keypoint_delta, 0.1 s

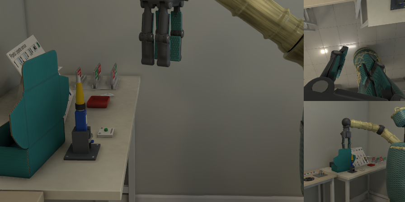R 19 126 673, 0 100 0, 42 0 91, 42. Camera 485, 0 31 95, 100 -1 0

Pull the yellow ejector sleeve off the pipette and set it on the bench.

R470507544490501506506500497
